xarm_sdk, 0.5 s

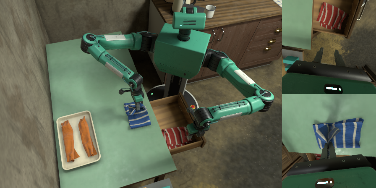R 504 -137 892, 22 16 -96, -75 -60 -27, 4. L 608 238 971, -1 -1 -100, -63 78 0, 39. Base. Camera 1273 153 2139, -57 -20 -80, -36 93 2
right.set_servo_cartesian([504.2, -137.2, 891.7, -164.2, -0.5, -51.2])
right.set_gripper_position(30)
left.set_servo_cartesian([607.9, 238.3, 970.6, -179.8, -0.9, -141.0])
left.set_gripper_position(301)
base.move(0.0, 0.0, 0.0)

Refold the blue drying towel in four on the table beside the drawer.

right.set_servo_cartesian([455.3, -172.8, 849.0, -159.9, -0.3, -51.2])
right.set_gripper_position(50)
left.set_servo_cartesian([607.9, 237.9, 970.7, -179.8, -0.9, -141.0])
